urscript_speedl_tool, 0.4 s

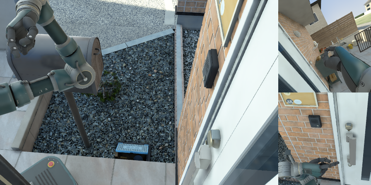R -253 450 486, 68 30 -67, -62 -25 -74, 0, tips 33 79 94, 29 110 122, 5 40 65, -10 38 59, -22 37 55. Camera 2059, 0 79 61, 100 0 0

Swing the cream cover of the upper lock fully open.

speedl(in_tool([-0.036, -0.107, 0.126, 0.35, 0.06, 0.02]), a=5)
rq_move(255)
set_thumb([0.000, 0.000, 0.000])
set_index([0.000, 0.000, 0.000])
set_middle([0.000, 0.000, 0.000])
set_ring([0.000, 0.000, 0.000])
set_little([0.000, 0.000, 0.000])
